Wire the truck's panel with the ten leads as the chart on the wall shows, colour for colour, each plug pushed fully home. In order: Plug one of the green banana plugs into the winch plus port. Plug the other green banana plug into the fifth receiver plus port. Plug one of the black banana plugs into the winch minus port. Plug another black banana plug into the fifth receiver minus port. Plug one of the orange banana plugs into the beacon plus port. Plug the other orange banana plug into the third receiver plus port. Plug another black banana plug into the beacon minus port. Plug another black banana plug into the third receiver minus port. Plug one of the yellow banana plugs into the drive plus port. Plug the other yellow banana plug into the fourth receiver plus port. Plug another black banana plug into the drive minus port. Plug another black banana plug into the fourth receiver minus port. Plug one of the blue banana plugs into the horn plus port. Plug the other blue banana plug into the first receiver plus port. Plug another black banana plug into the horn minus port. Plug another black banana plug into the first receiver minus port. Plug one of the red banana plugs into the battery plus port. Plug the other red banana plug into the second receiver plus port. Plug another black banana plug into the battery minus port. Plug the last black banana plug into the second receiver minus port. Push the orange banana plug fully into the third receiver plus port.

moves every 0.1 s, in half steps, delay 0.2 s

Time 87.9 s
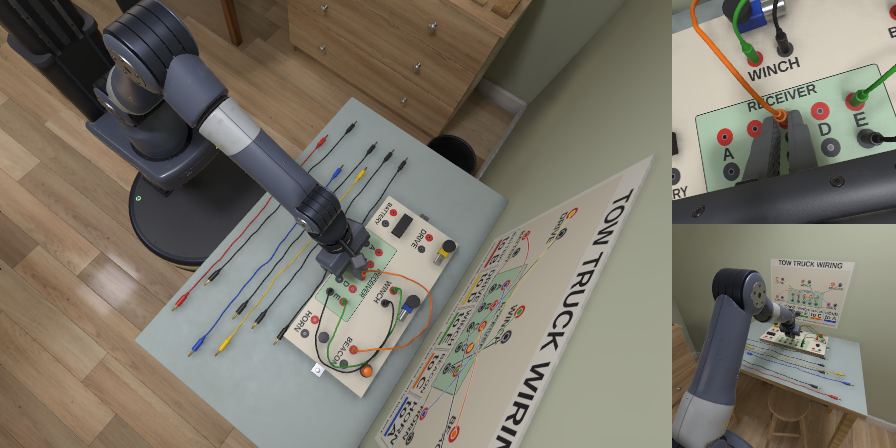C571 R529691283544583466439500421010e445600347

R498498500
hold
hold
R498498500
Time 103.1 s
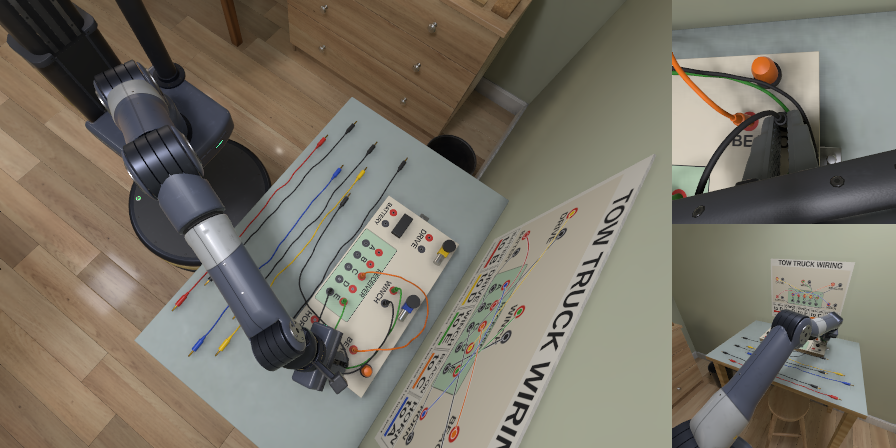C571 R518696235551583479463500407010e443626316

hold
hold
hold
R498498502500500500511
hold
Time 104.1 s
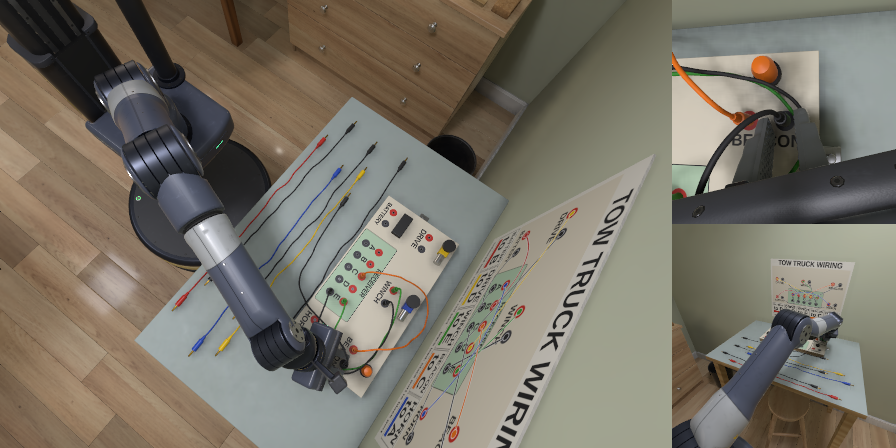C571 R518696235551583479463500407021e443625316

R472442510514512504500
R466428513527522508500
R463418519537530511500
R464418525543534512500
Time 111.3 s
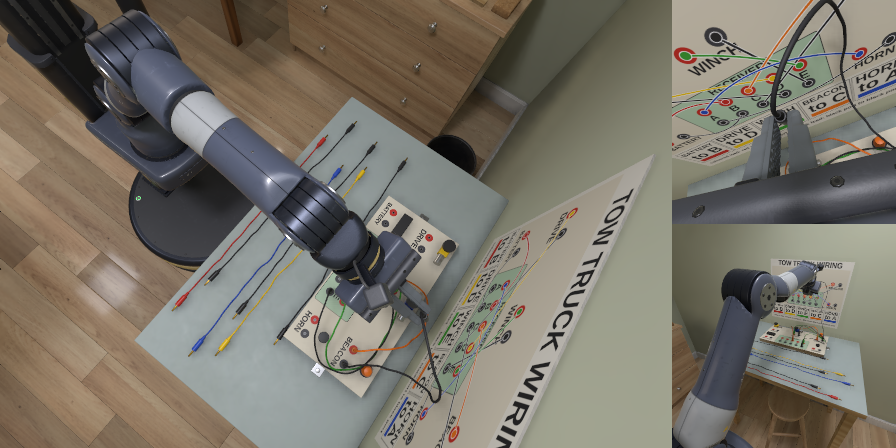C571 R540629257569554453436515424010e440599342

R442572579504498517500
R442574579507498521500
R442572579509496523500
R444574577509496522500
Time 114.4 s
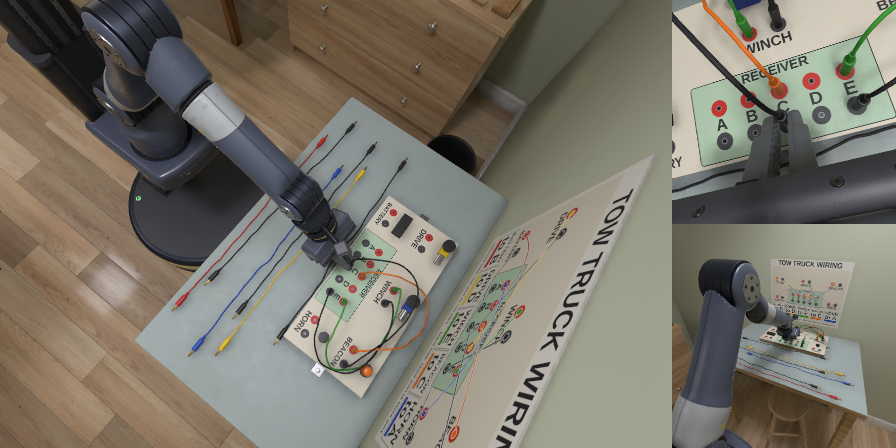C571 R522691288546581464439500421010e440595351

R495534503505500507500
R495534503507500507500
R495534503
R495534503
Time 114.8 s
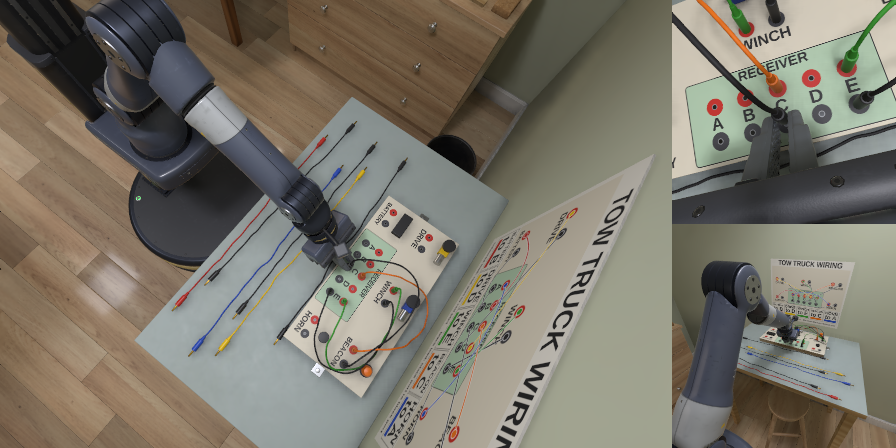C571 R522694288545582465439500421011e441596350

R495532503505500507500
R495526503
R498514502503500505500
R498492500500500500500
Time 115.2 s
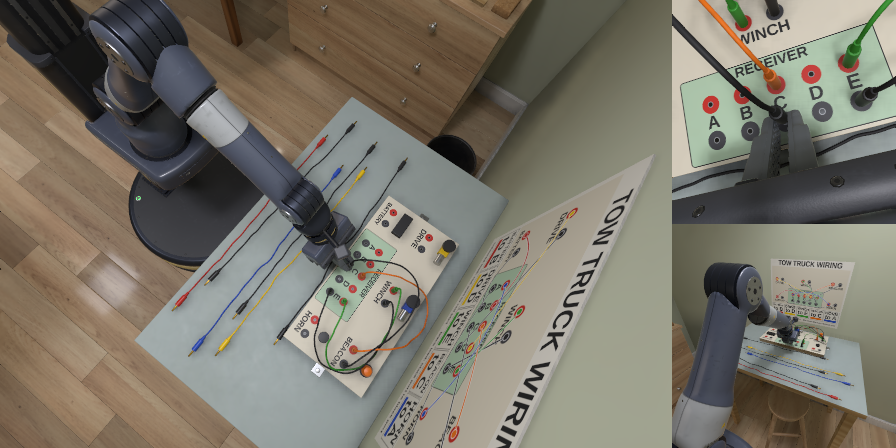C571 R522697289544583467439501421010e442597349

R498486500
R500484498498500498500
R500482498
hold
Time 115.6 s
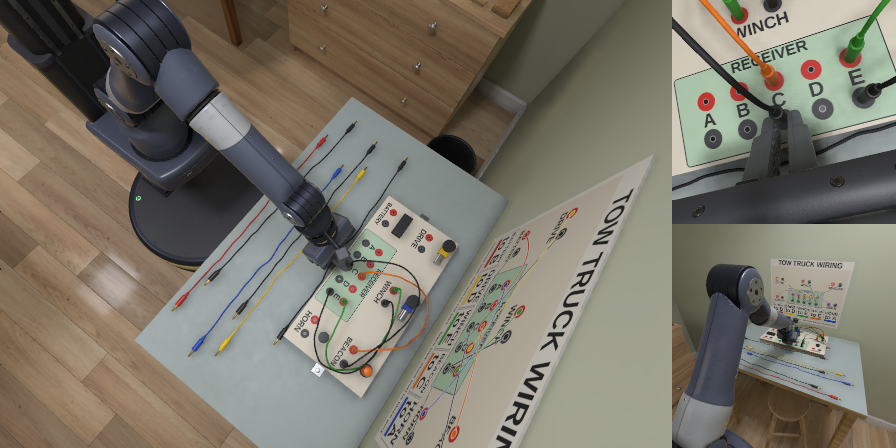C571 R522697289543584467439501421010e442597349

R498490500
hold
hold
hold
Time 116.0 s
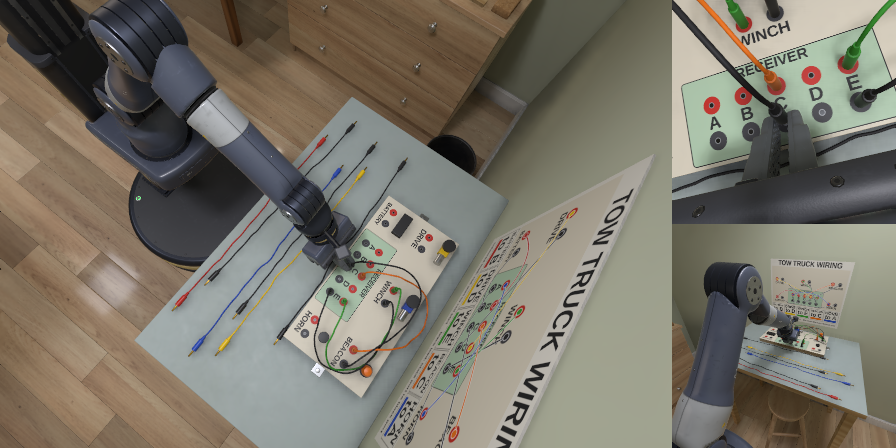C571 R522695288544583466439500421011e442596350

R498500502
R498502502
hold
hold
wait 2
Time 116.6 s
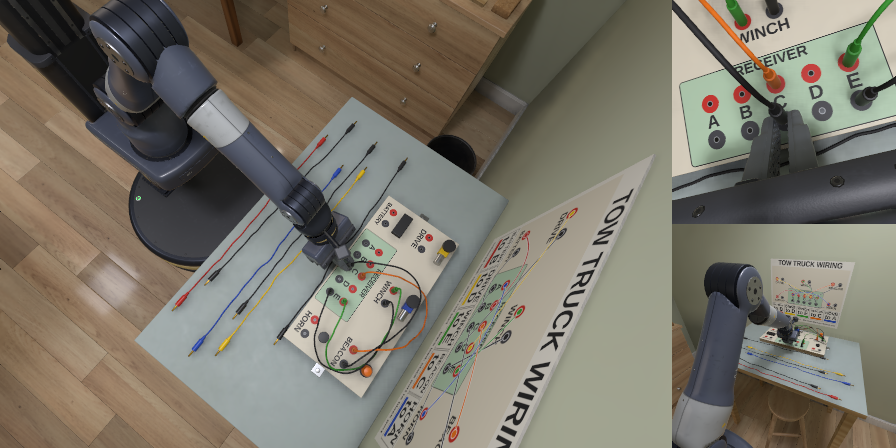C571 R522696288544583466439500421011e442597350

R498502500
R498506500
R498508502
R496508501
R496508501
hold
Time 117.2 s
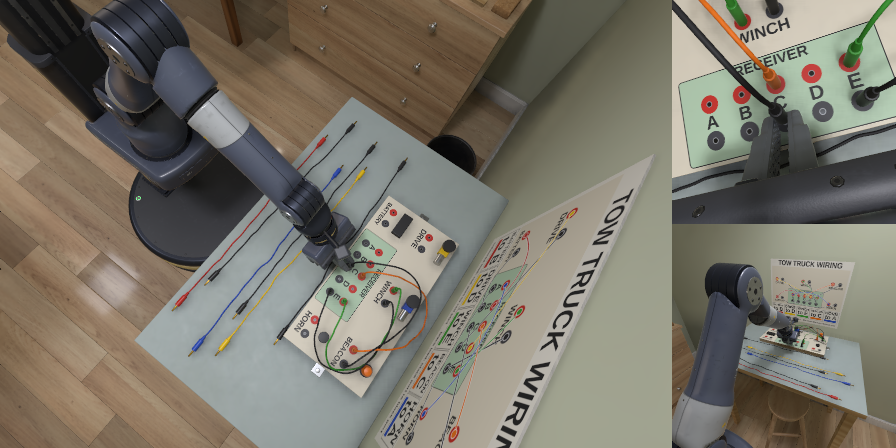C571 R522696288545583466439500421011e442597349

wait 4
R495508503
R497508504
R498506502
hold
R498508502
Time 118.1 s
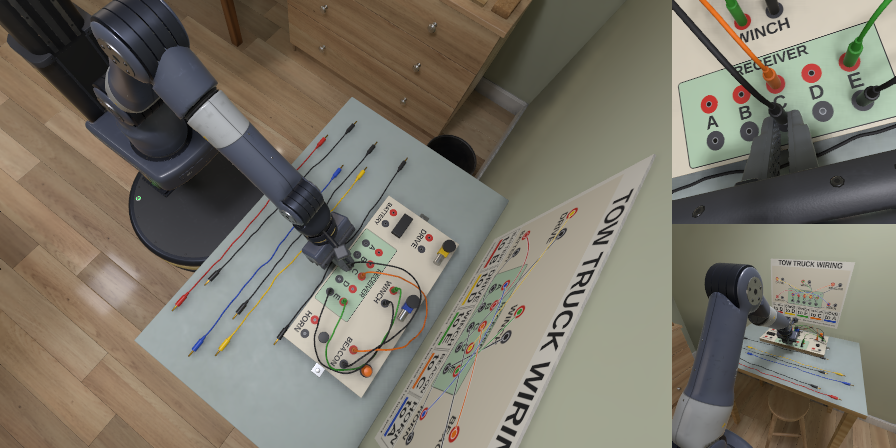C571 R522696288545582465439500421011e442597349

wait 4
R500506500
R498506498
R498508498
R496508497
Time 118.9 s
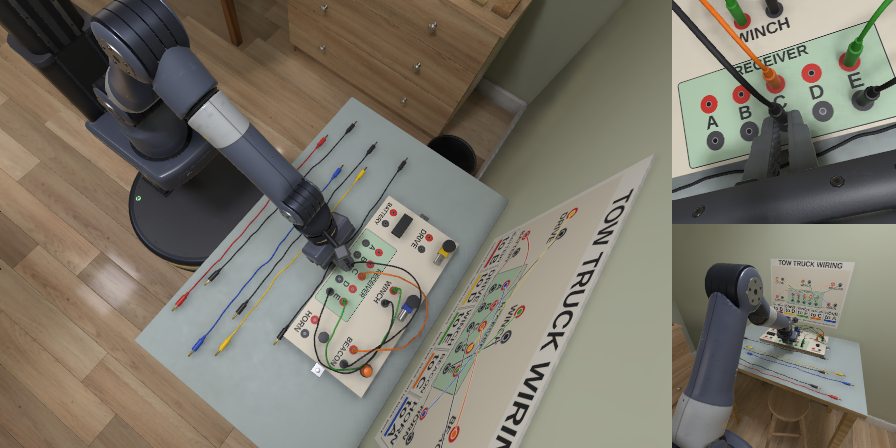C571 R522696288545583466439500421011e442597349

R496506497
R494506497
hold
R494508499
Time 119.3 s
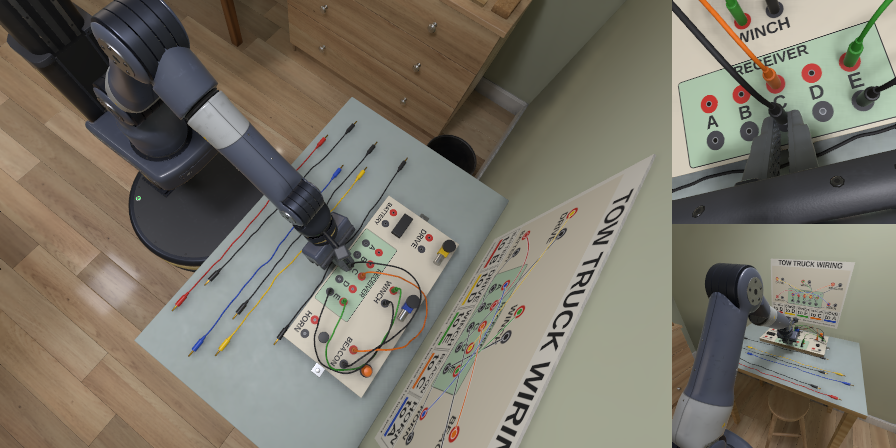C571 R522696288545583466439501420011e442597349

R492508501
hold
R493506503
R493508503
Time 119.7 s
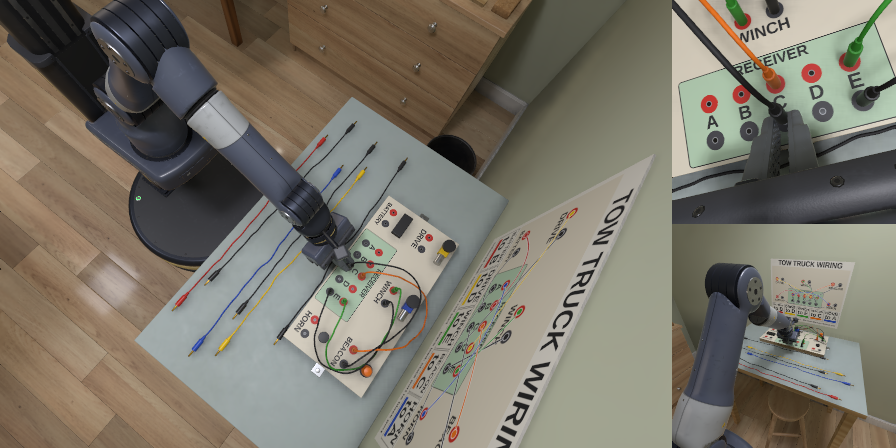C571 R522696288546582466439501420011e442597349

R495508505
hold
R497508506
R495508503
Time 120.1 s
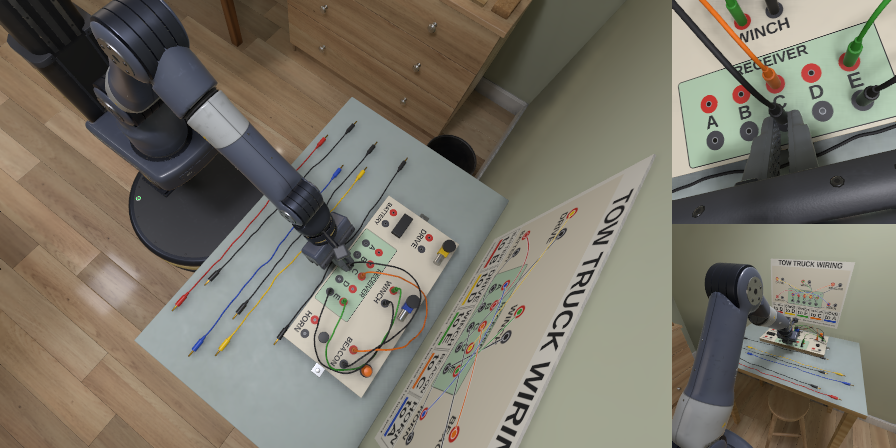C571 R522696288545582466439500421011e442597349

hold
R496508501
hold
hold
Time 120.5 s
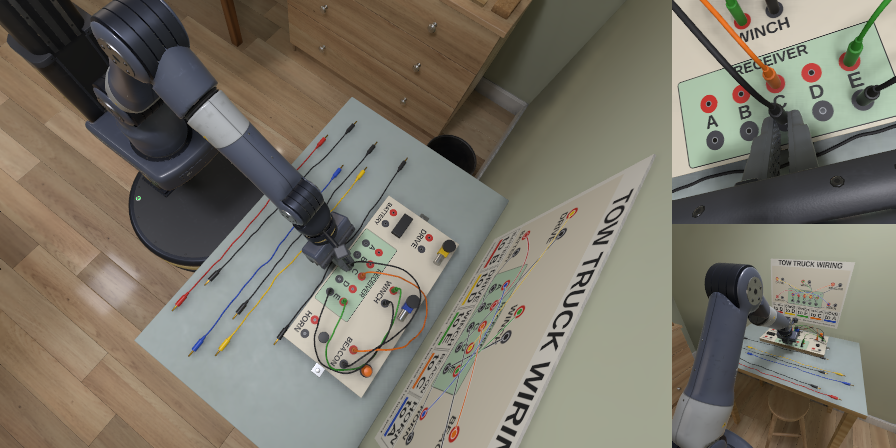C571 R522696288545582465439500421011e442597349

R497508504502502502500
R500508502
R502508502
R504508501
hold
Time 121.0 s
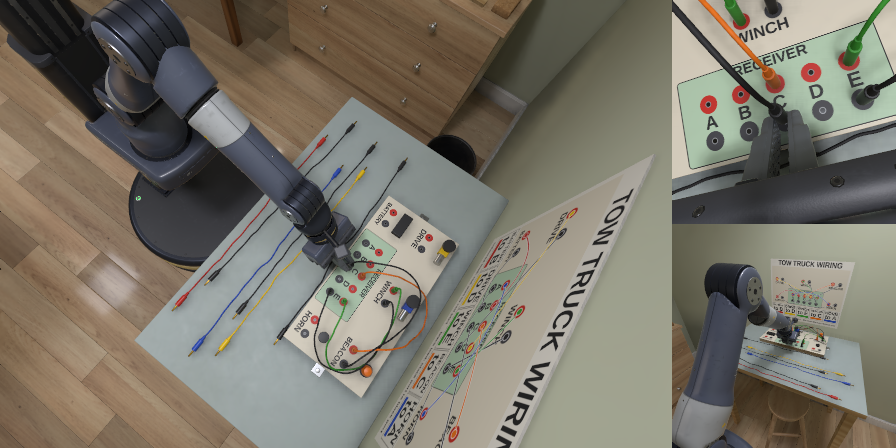C571 R522696288545582465438500421011e442597350

R505508497
R505506497
R505506495
R503506494
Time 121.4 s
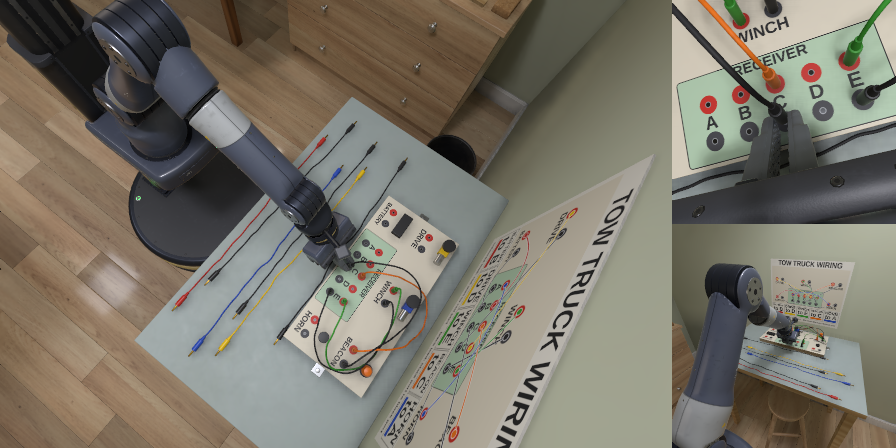C571 R522697288544583465438500421011e443597349

R499506494
hold
R497508493
R495508493
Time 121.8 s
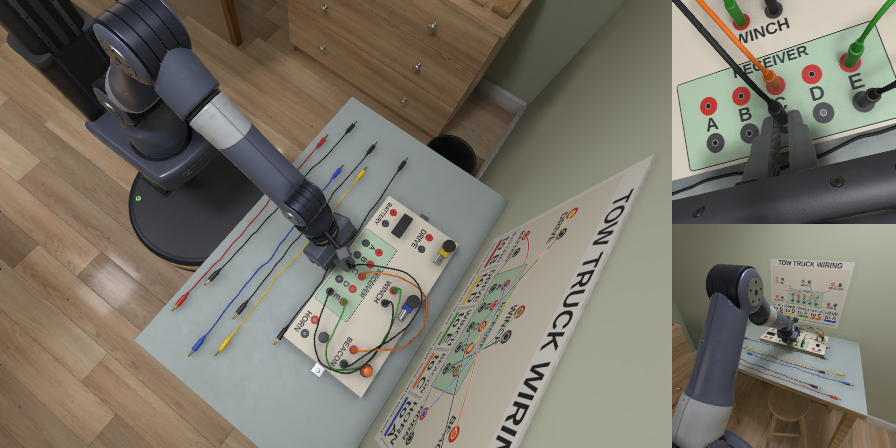C571 R522697288544583466439500421010e443597349

R493506493
R491508495
R489508494
R487508494
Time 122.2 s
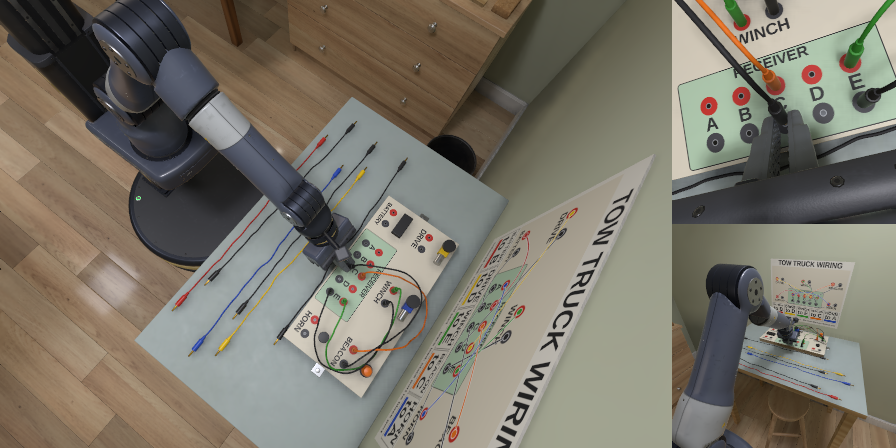C571 R522697288545583466439501421011e442597349

R484508496
R486508498499500504500
R492508501499496504500
R493508503501494504500
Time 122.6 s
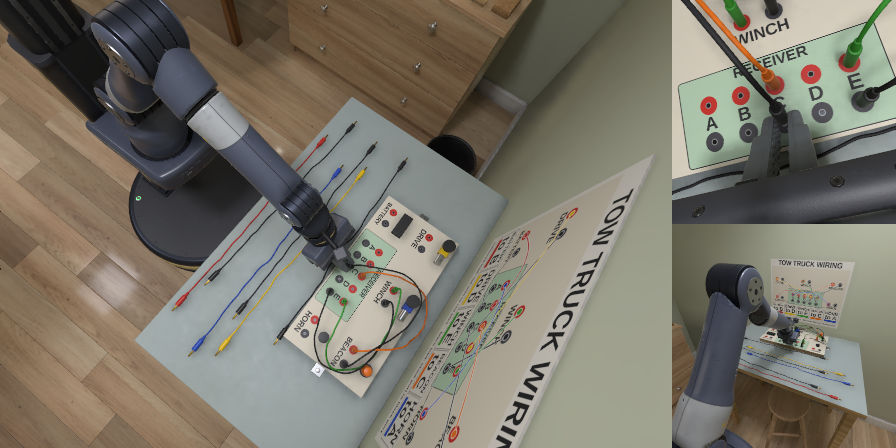C571 R522697288546582466439502421011e442597349

R497508504501496504500
R499508504501496504500
R501508504
R501508504502498502500
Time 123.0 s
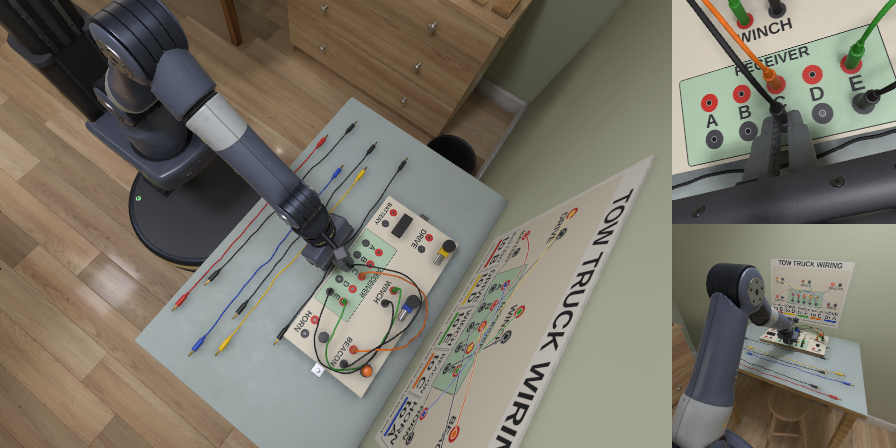C571 R522697288547582467442501419010e442597349

hold
R500508502
R499508504
R501508506
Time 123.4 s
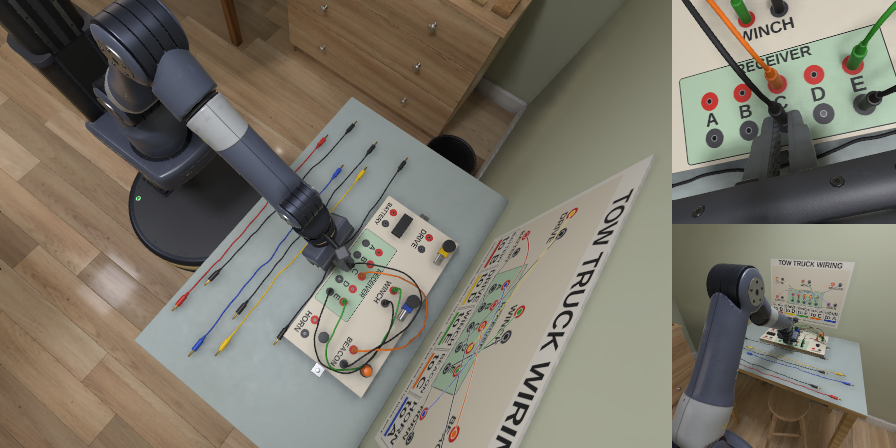C571 R522697288546582468443500418011e442597349

R501508508
hold
R501508510
R502508512
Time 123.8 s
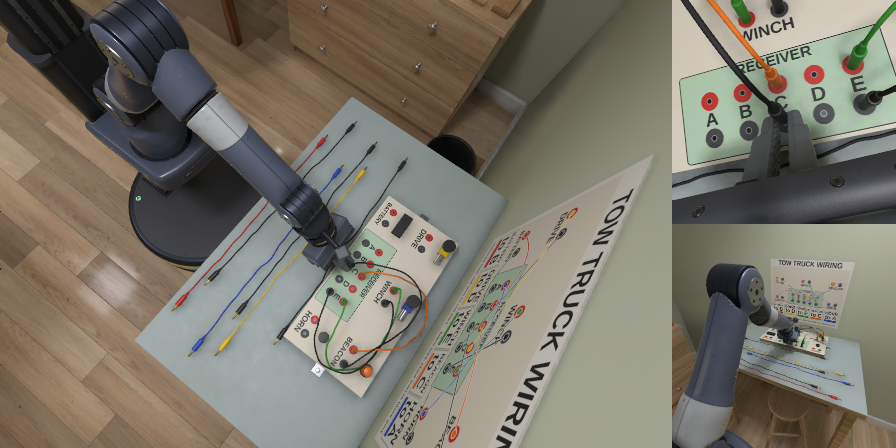C571 R522697288546582467443500418011e442597349

R504508515
R504508513
R503508508502500500500
R499508504500500502500
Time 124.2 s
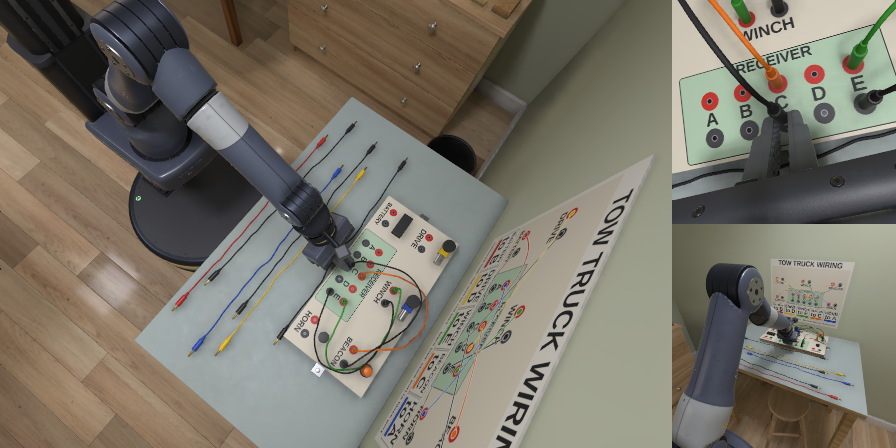C571 R522697288546582466442499418011e442597349

R500508502498500502500
R498506500500502500500
R498504500502504500500
R496500497502504502500
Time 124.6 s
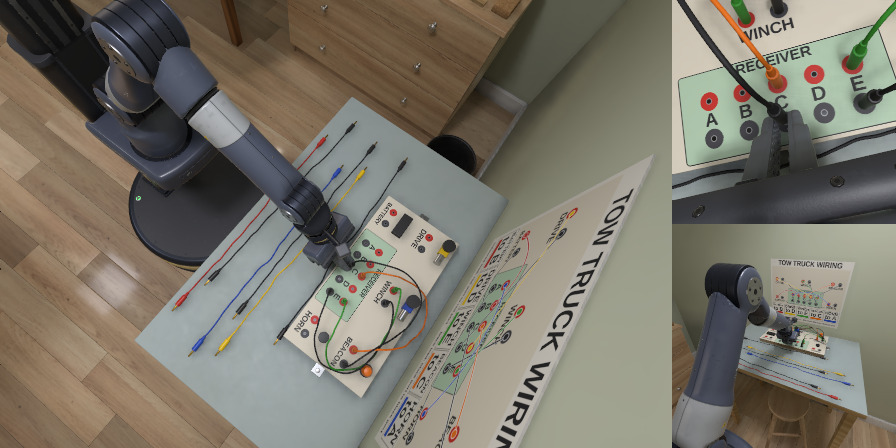C571 R522697288545582465442497419011e442597350

R496502497
R496504497500502500500
hold
R498506500
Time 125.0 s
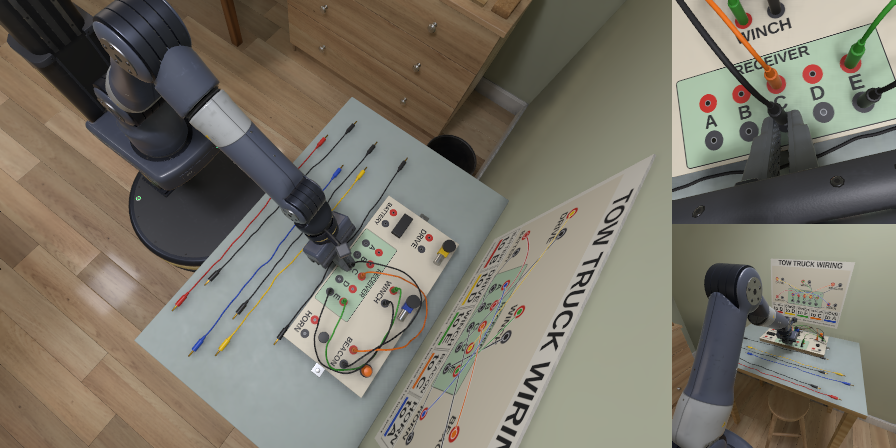C571 R522697288544582464440497420011e442597350

R500506498
hold
R502508498
R505508497
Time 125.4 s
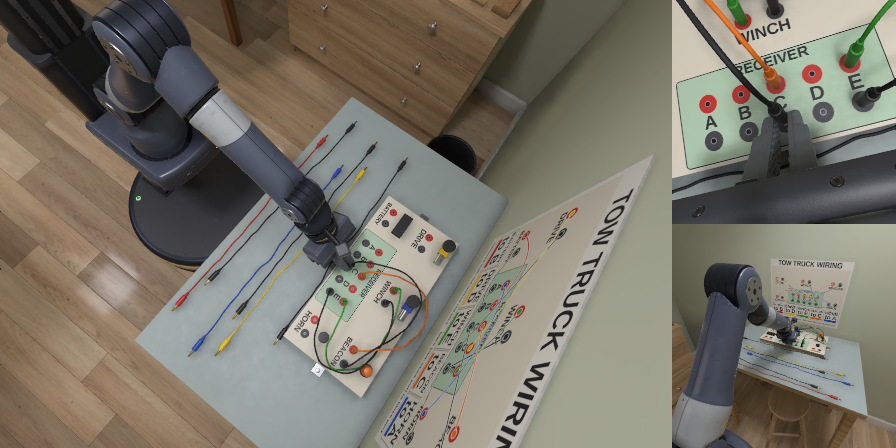C571 R522697288544582464439498420011e443597350

R507506497
R507506497
R504506499
R500506500
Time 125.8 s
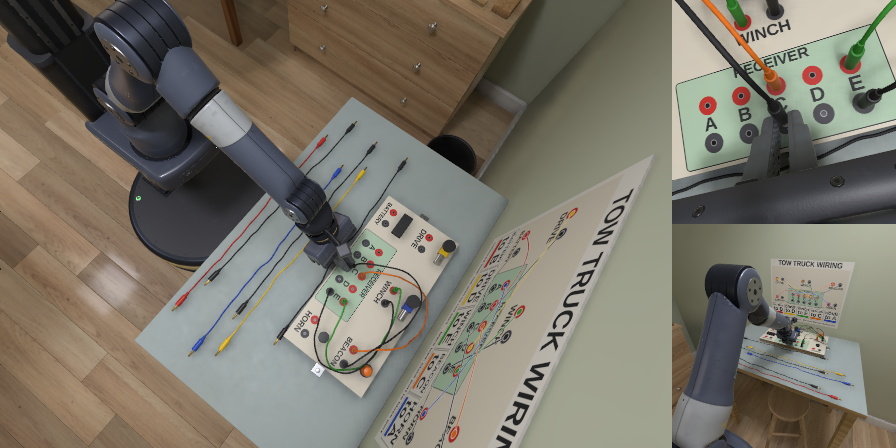C571 R523697288544582463439497421011e443597350

R498506502
hold
R498508502502502500500
hold
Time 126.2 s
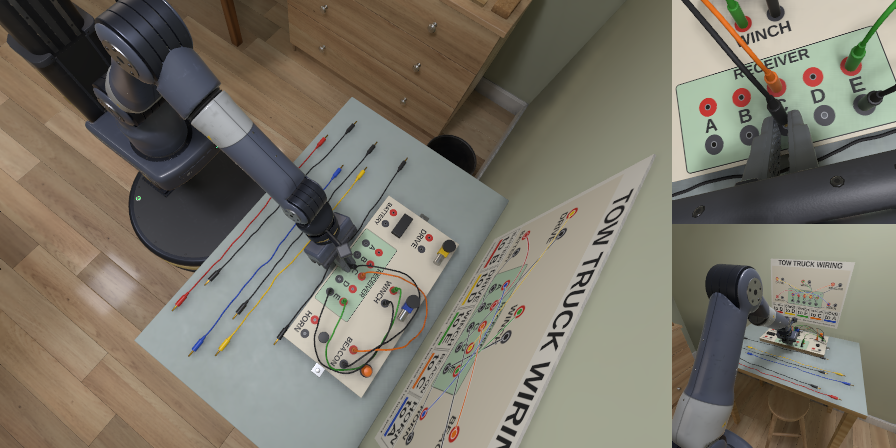C571 R523697288544582463439497421011e443597350

hold
R498508500
hold
hold
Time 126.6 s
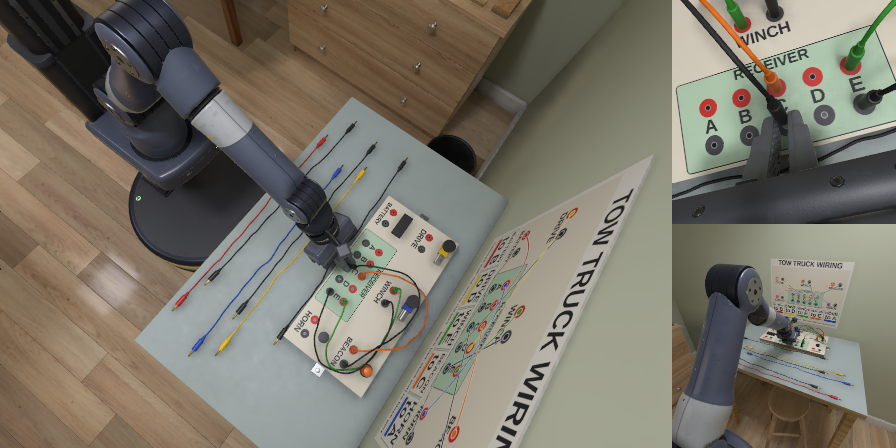C571 R523697288545581463439498421011e443597350

R500508500
R502506500
R502508498
R505508497
R503506494
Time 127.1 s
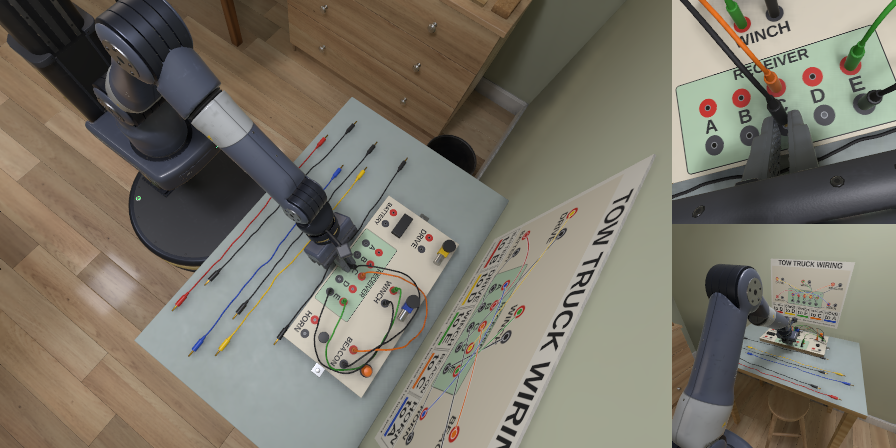C571 R523697288544582463438498421011e443597350

R498506500
R496506501
hold
R496508501
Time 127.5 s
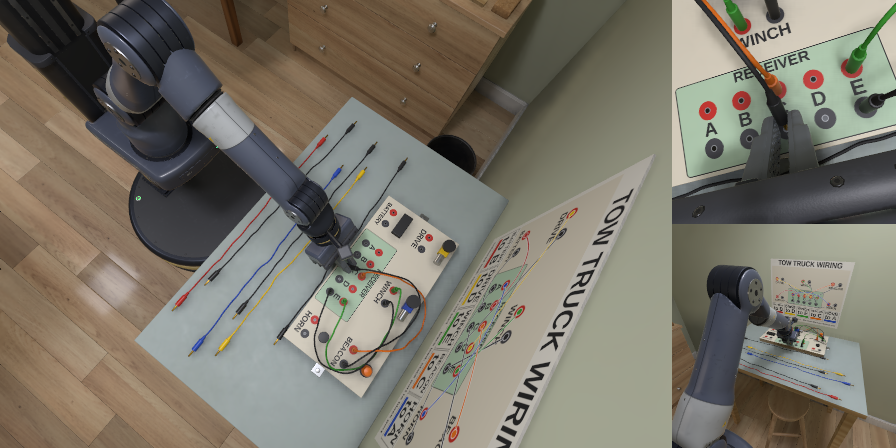C571 R523697287545582463439498421011e443598349

hold
R496510501
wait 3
R496510499
R494508499
R494508497
R492508497
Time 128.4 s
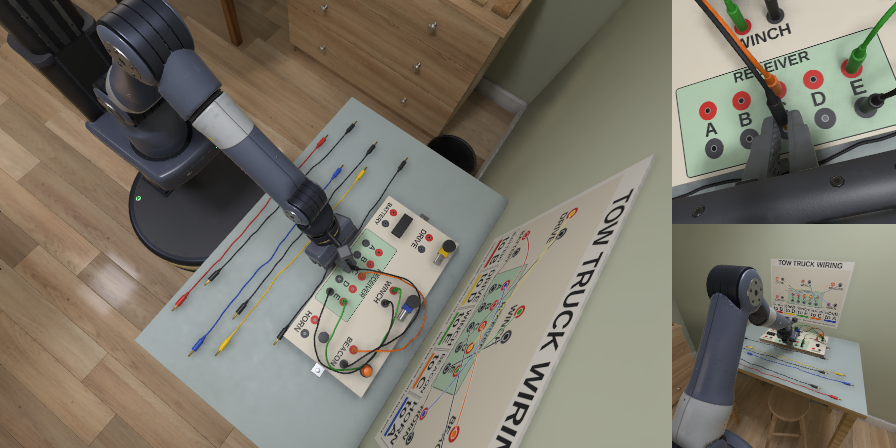C571 R523697287545581463439498421011e443598349

R491508495
R489508494
R487508492
R485508492499502504500
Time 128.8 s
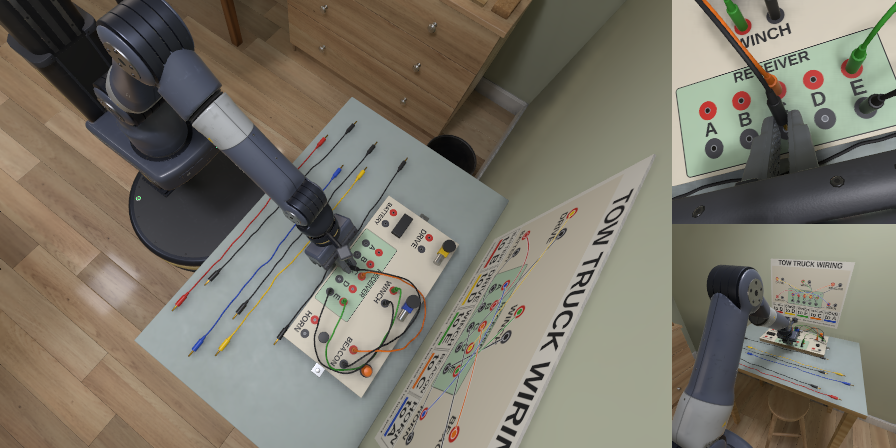C571 R523697287545581464439498421011e443598349

hold
R489508494499500504500
R492508499499498504500
R496508499499496504500
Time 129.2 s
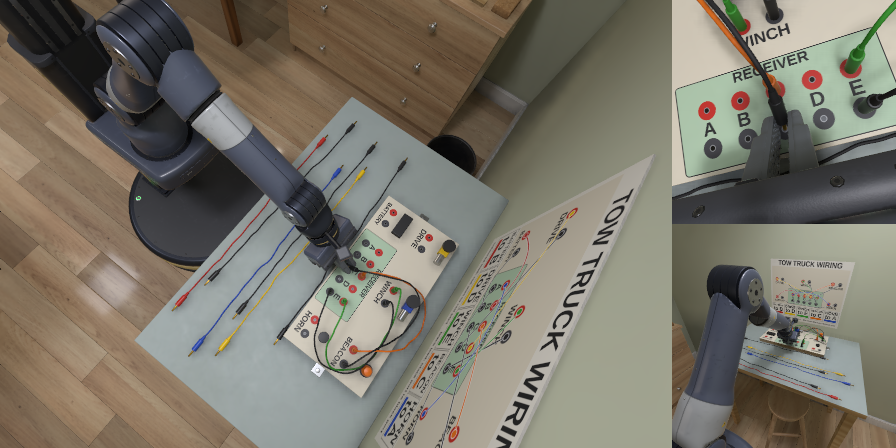C571 R523697287546581464439499421011e443598349

R500508502499496504500
R502508502501496504500
hold
R496508501500498500500
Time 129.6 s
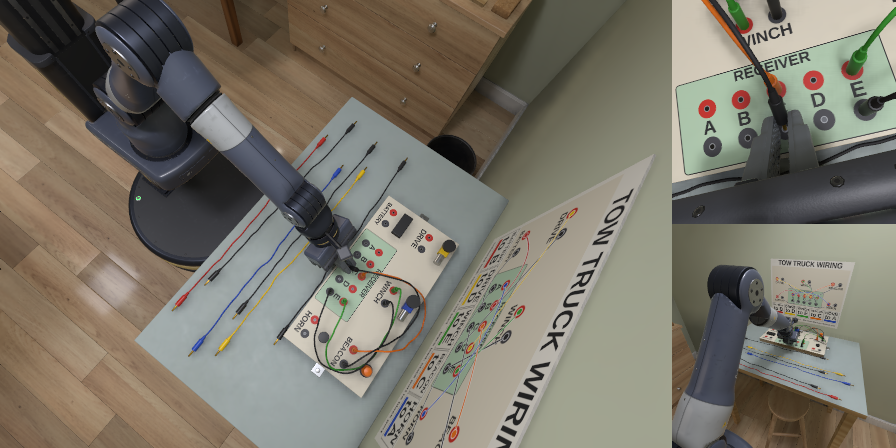C571 R523697287546581464441498419011e443598349

hold
hold
hold
R498506502502502502500
